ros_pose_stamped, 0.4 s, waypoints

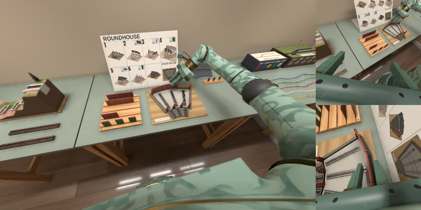R 595 -225 64, 4 67 -74, 100 -6 0, 26. L 337 348 324, 54 -54 -64, -71 -70 -1, 110. Base. Camera 143 -19 475, 59 -16 -79, -25 -97 0
right_pose: {position: {x: 0.5945, y: -0.2248, z: 0.0641}, orientation: {x: -0.680, y: -0.640, z: -0.262, w: 0.244}}
right_gripper: {position: 0.0257}
left_pose: {position: {x: 0.3371, y: 0.3476, z: 0.3235}, orientation: {x: 0.835, y: -0.352, z: 0.393, w: 0.161}}
left_gripper: {position: 0.1100}
base: {forward: 0.0000, left: 0.0000, turn_left: 0.000}

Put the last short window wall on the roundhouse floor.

right_pose: {position: {x: 0.5773, y: -0.1934, z: 0.1082}, orientation: {x: -0.681, y: -0.639, z: -0.262, w: 0.244}}
left_pose: {position: {x: 0.3371, y: 0.3475, z: 0.3236}, orientation: {x: 0.834, y: -0.352, z: 0.393, w: 0.161}}
base: {forward: -0.0001, left: 0.0000, turn_left: 0.000}
